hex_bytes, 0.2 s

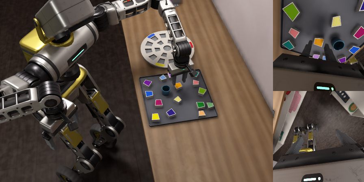R -262 880 531, 0 100 0, -52 0 -85, 110. L 175 1118 953, 0 100 0, -94 0 -33, 41. Base. Camera 1172, -2 78 63, 100 3 0

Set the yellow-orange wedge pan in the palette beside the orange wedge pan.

8008008008008008000007F98088D78008008009FF800800800
